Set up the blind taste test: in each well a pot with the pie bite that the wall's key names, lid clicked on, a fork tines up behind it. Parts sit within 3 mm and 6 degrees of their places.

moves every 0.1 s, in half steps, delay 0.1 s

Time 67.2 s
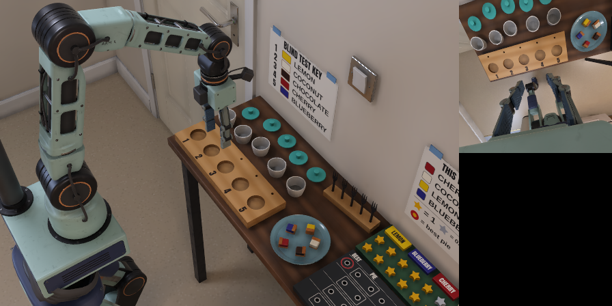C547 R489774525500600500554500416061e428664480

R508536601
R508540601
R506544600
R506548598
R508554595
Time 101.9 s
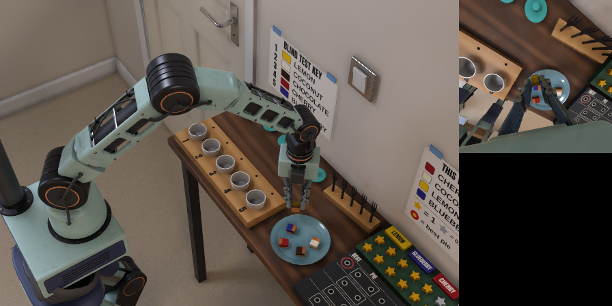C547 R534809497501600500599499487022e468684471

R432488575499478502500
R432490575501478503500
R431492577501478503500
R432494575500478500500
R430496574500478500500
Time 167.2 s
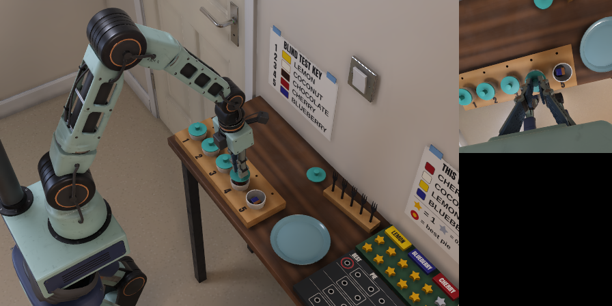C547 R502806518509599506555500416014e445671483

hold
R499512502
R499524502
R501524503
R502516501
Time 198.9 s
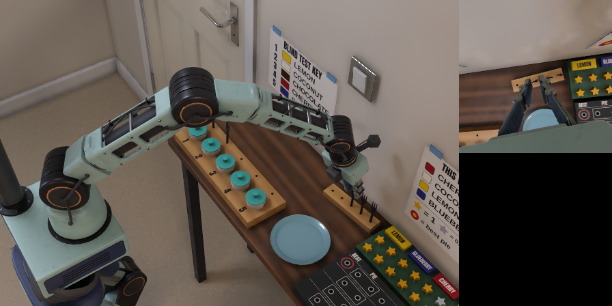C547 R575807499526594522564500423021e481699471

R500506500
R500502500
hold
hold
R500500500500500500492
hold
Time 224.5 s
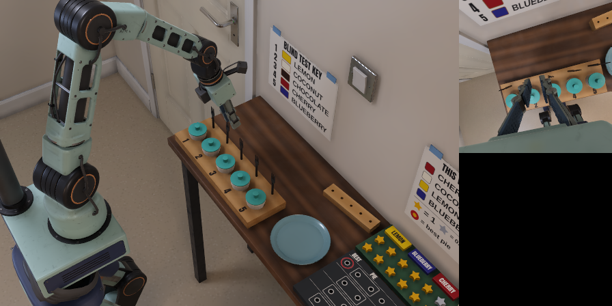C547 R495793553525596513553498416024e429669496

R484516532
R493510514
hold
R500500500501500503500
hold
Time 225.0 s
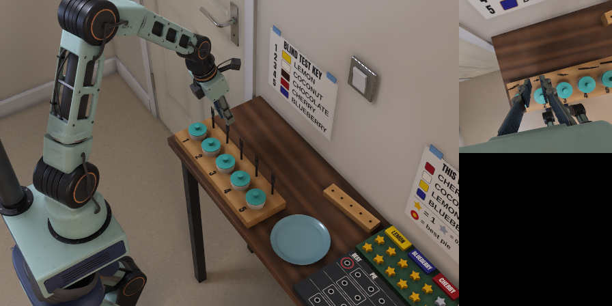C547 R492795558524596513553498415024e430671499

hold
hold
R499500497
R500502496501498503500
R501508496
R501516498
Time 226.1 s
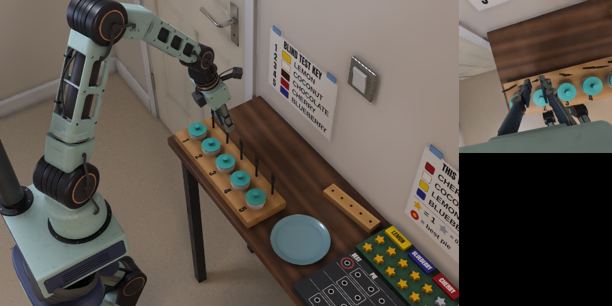C547 R492804557523596514554499416024e433673503

R500514500
hold
hold
hold
R501500498500500500489
hold
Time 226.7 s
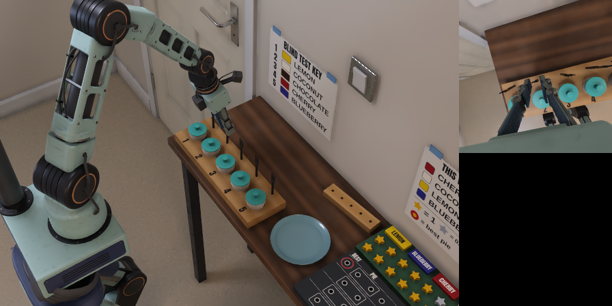C547 R492805557523596514554499416023e434674504

R500500500
hold
R500500500500500500495
R498500499501500498500
hold
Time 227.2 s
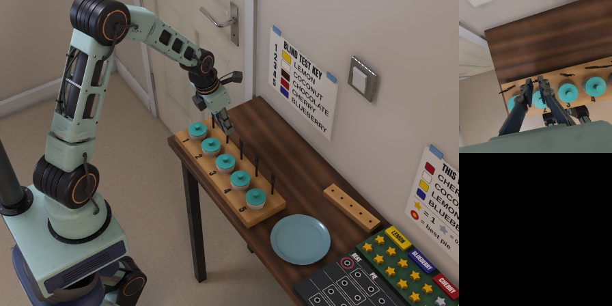C547 R492805557523596514554499416016e434674504

R498498499503500497500
R498500499
R498500499
R498500499501500498500
R498498499501500496500
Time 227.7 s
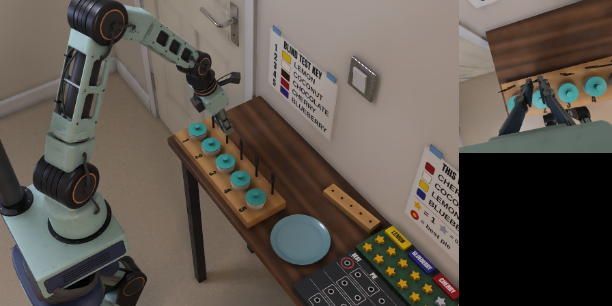C547 R492805556525596515554499416015e433673503

R498498499503500497500
R498500499503500499500
R498502499503500499500
R498500499501500496500
R496500499
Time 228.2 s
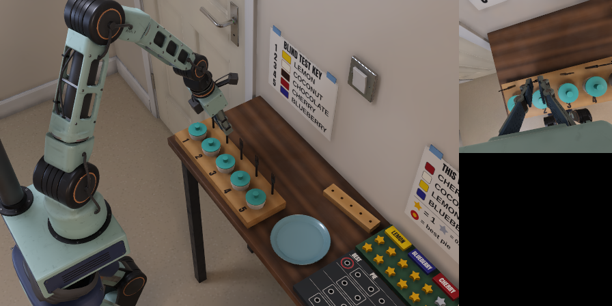C547 R492805556528594517554500416015e431672503

R498500499503500499500
R499500497503500499500
hold
R500500500
hold
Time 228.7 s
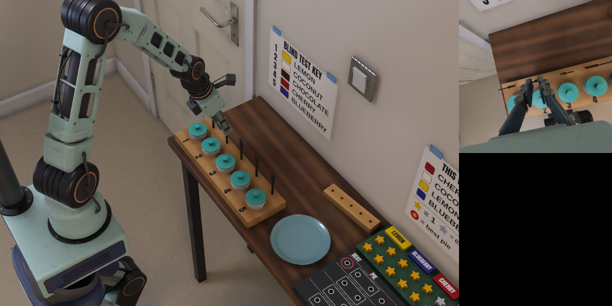C547 R491805556529594518554500416015e430672503

hold
hold
R500500500500500500510
R500500500500500500505
hold
hold
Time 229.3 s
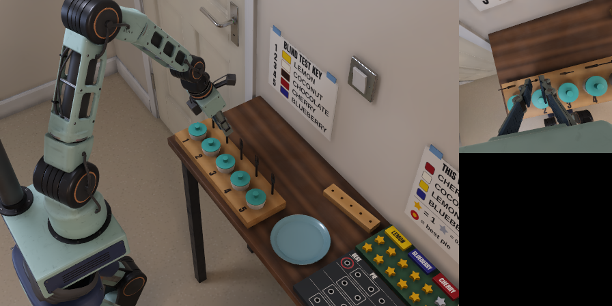C547 R491805556529594518554500416021e430672503

R500486500
R500464500
R498440499
R497426497
R496432494
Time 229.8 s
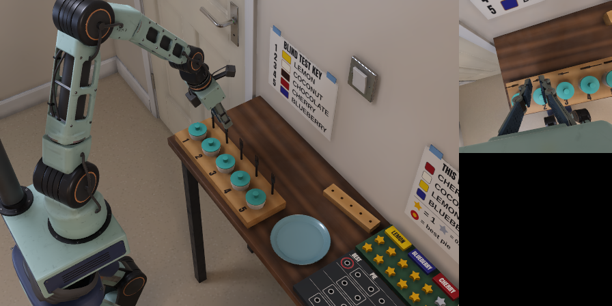C547 R491793556529594519554500416021e426668495

R490450492
R489474494
R494490498
hold
R500502500
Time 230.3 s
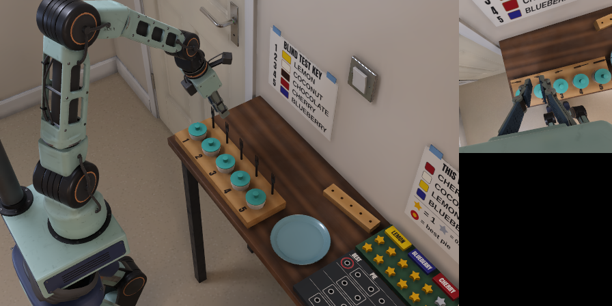C547 R489786555529594519554500416021e423666490

hold
hold
R500500500
hold
hold
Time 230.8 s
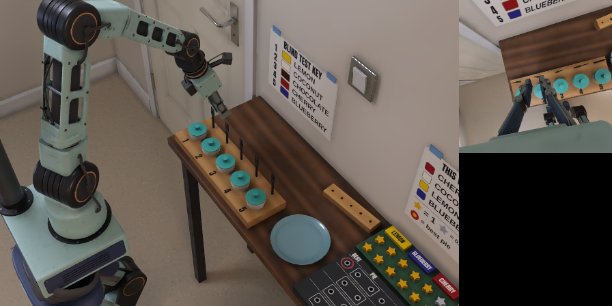C547 R489786554529594518554500416021e423666490

hold
R489486494500500500540
R480472486500500500540
R470460478500500500540
R468456477500500500537
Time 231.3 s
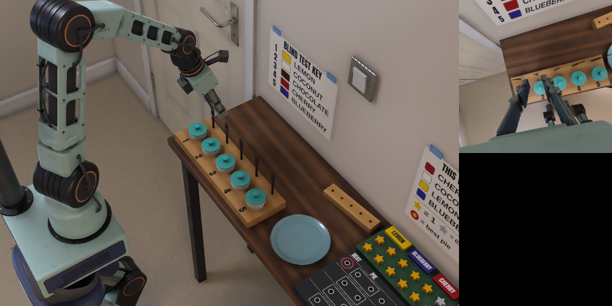C547 R485781552529594519554500416046e419663484

R473462481
R481476489
R491490497
hold
R500500500
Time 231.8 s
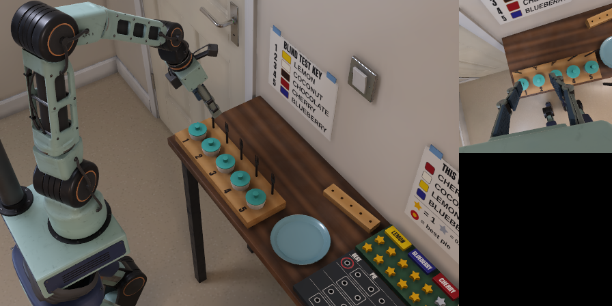C547 R481775549529594519554500416070e415662477

hold
hold
hold
hold
hold
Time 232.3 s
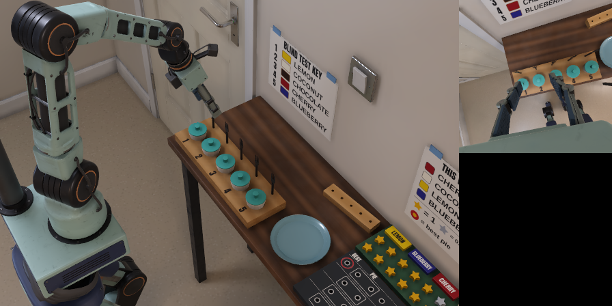C547 R481775549529594519554500416070e415662477

hold
hold
hold
hold
hold
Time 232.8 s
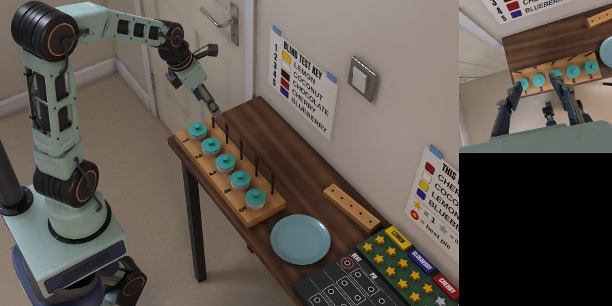C547 R481775549529594519554500416070e415662477

done
